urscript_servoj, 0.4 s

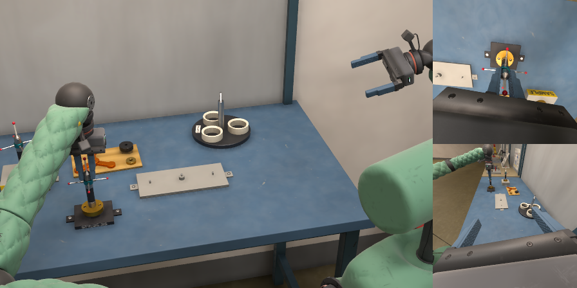R joints 50 38 -5 112 -74 83 -35, 710 -253 1142, 22 93 -28, 95 -15 26, 110. L joints 96 69 -78 101 -84 107 -160, 724 502 997, -1 0 -100, 23 97 0, 17. Torso joints 477. Camera -530 570 1863, 80 -26 -54, -32 -95 -1
servoj([0.8710, 0.6611, -0.0788, 1.9545, -1.2916, 1.4507, -0.6128]) # right
rq_move(0) # right
servoj([1.6787, 1.1976, -1.3534, 1.7637, -1.4690, 1.8734, -2.7896]) # left
rq_move(215) # left
set_torso([0.477])

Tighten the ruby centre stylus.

servoj([0.8658, 0.6612, -0.0776, 1.9563, -1.2923, 1.4497, -0.6155]) # right
servoj([1.6895, 1.1999, -1.3715, 1.7670, -1.4682, 1.8652, -2.6593]) # left
rq_move(181) # left
set_torso([0.479])
